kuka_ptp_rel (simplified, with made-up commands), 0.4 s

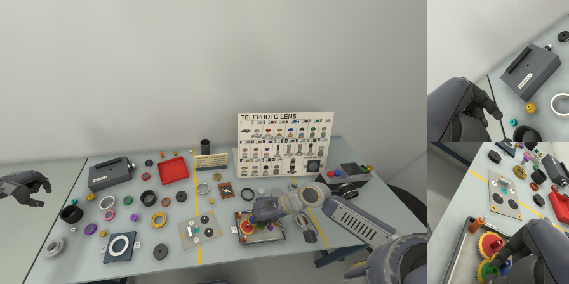R joints 90 59 -116 107 85 -57 -64, 325 -205 49, 0 -1 -100, 20 98 -1, 1, tips 15 34 124, 16 56 125, 7 45 62, -10 43 56, -22 42 51. L joints 99 93 -100 99 89 -42 4, 423 478 211, 0 0 -100, -100 -6 0, 16, tips 15 -25 124, 16 -68 126, 6 -44 74, -10 -40 66, -21 -39 59. Torso joints 687. Base. Camera 113 -8 701, 70 -8 -71, -11 -99 0

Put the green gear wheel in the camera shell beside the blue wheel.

R: PTP_REL {A1 -0.09, A2 -0.01, A3 0.04, A4 -0.04, A5 -0.01, A6 -0.01, A7 0.05}
R: GRIP(0.1)
R: SET_thumb({thumb_x 0.2, thumb_y -6.9, thumb_z 2.5})
R: SET_index({index_x -0.7, index_y 7.3, index_z 2.9})
L: PTP_REL {A1 -1.44, A2 -2.50, A3 -0.03, A4 -2.74, A5 2.16, A6 -0.37, A7 -6.76}
L: GRIP(17.2)
L: SET_thumb({thumb_x 0.1, thumb_y 1.1, thumb_z 0.0})
L: SET_index({index_x -0.9, index_y -1.2, index_z 0.0})
